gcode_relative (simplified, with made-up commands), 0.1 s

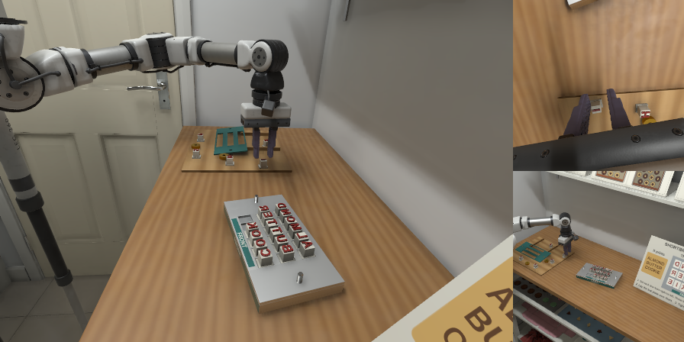R 762 -58 71, 1 0 -100, -100 3 -1, 26. Base. Camera 571 -640 329, 26 85 -45, 96 -26 5

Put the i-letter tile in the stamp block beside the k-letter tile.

G91 G1 X3.5 Y9.1 Z-4.1 A0.2 B0.1 C-0.2 S25.9
